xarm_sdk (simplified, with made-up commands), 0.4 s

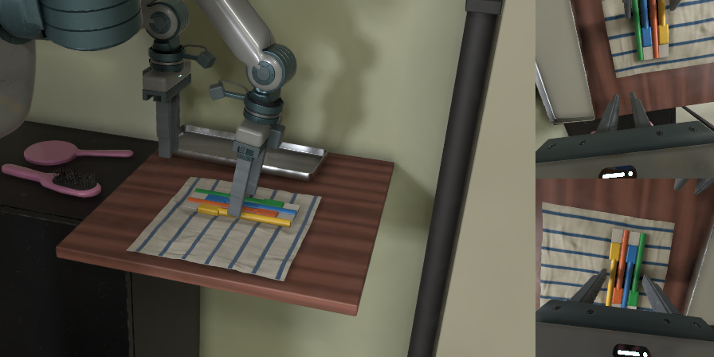R 488 -290 28, -1 16 -99, 100 4 -1, 84. L 562 -106 66, 0 0 -100, -100 -3 0, 25. Base. Camera -622 -663 641, 86 25 -44, 31 -95 5
right.set_servo_cartesian([487.7, -290.4, 27.6, -179.6, -9.1, 92.2])
right.set_gripper_position(558)
left.set_servo_cartesian([561.9, -106.2, 66.1, 179.9, -0.3, -88.0])
left.set_gripper_position(165)
base.move(0.0, 0.0, 0.0)

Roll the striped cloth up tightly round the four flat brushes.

right.set_servo_cartesian([508.6, -312.5, 72.3, -179.8, -7.2, 92.2])
right.set_gripper_position(292)
left.set_servo_cartesian([563.7, -135.1, 54.9, 180.0, 0.2, -88.0])
